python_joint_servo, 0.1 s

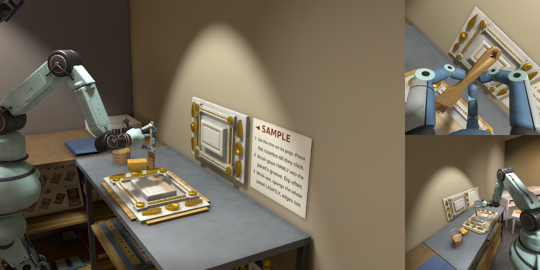R joints 43 41 113 -67 -78 104, 555 -229 237, 93 35 -10, 36 -92 14, 21, tips 0 -22 132, 13 12 130, -13 9 131. Torso joints 316. Base. Camera -118 -1899 755, 46 84 -27, 88 -48 1
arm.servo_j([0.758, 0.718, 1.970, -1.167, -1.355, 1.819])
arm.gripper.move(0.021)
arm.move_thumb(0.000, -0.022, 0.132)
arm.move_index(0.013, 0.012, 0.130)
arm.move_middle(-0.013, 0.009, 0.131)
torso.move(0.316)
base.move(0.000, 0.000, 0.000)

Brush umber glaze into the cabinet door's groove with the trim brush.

arm.servo_j([0.710, 0.677, 1.983, -1.282, -1.354, 1.869])
arm.gripper.move(0.006)
arm.move_thumb(0.000, -0.018, 0.131)
arm.move_index(0.011, 0.009, 0.130)
arm.move_middle(-0.014, 0.005, 0.130)
